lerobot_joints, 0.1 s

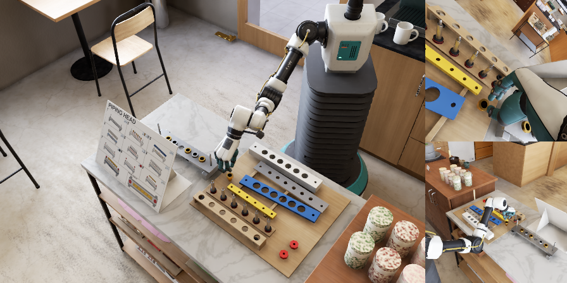R joints 48 28 75 9 -84 21, 614 -490 892, 0 0 -100, 85 -53 0, 13, tips 15 30 123, 23 51 125, 6 63 124, -10 40 65, -21 40 59. Torso joints 264. Base. Camera 1661 -369 2160, -68 -12 -73, -11 99 -6
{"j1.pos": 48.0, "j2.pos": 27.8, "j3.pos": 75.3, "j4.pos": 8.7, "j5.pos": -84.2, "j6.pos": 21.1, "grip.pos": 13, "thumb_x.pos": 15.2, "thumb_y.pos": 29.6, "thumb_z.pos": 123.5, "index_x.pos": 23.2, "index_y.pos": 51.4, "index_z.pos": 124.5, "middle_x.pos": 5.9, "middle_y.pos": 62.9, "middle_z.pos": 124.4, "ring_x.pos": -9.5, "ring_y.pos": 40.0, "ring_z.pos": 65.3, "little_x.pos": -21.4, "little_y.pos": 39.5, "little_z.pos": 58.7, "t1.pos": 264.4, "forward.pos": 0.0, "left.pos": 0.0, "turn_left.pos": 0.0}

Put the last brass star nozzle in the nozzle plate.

{"j1.pos": 48.0, "j2.pos": 27.8, "j3.pos": 75.3, "j4.pos": 8.7, "j5.pos": -84.2, "j6.pos": 21.1, "grip.pos": 9, "thumb_x.pos": 15.2, "thumb_y.pos": 32.1, "thumb_z.pos": 124.1, "index_x.pos": 23.2, "index_y.pos": 50.3, "index_z.pos": 124.8, "middle_x.pos": 5.9, "middle_y.pos": 59.6, "middle_z.pos": 125.1, "ring_x.pos": -9.6, "ring_y.pos": 40.0, "ring_z.pos": 66.7, "little_x.pos": -20.8, "little_y.pos": 38.6, "little_z.pos": 60.1, "t1.pos": 264.4, "forward.pos": 0.0, "left.pos": -0.1, "turn_left.pos": 0.0}
